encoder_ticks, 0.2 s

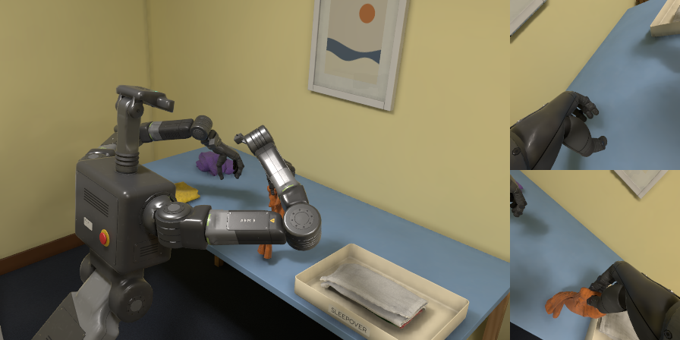R joints 102 54 -61 123 -103 100 -119, 446 -201 1053, 0 0 -100, 100 5 0, 1, tips 14 36 126, 22 52 126, 4 54 126, -13 47 121, -28 49 109. L joints 99 45 -78 107 72 -73 39, 536 129 962, -1 0 -100, -91 42 0, 44, tips 15 -17 124, 21 -76 125, 4 -76 125, -13 -76 122, -28 -79 110. Torso joints 209. Base. Camera -576 -1152 1721, 64 66 -40, 73 -69 3
3213,2657,1358,3442,873,3190,690,1,14,36,126,22,52,126,4,54,126,-13,47,121,-28,49,109,3172,2557,1161,3261,2872,1221,2487,44,15,-17,124,21,-76,125,4,-76,125,-13,-76,122,-28,-79,110,209,0,0,2048

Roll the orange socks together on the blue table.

3201,2629,1341,3435,844,3185,712,0,20,74,108,19,33,118,5,43,121,-13,47,121,-28,50,109,3172,2557,1161,3261,2872,1221,2487,44,15,-17,124,21,-76,126,4,-76,125,-13,-76,121,-28,-79,109,209,0,0,2048
